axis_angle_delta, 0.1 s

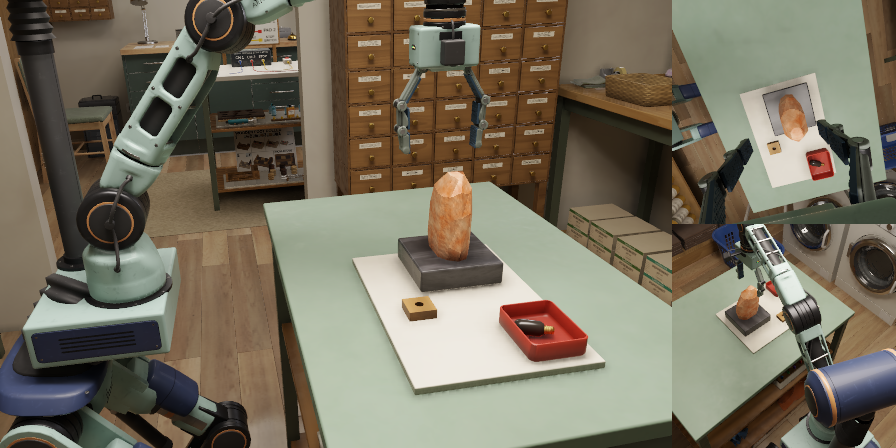R 573 -79 252, 1 0 -100, 100 0 1, 108. Base. Camera 251 -984 499, 15 91 -38, 99 -17 -3

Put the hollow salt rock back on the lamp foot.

position: -2.4 0.5 1.3; rotation: 0.16 0.97 0.17 0.2
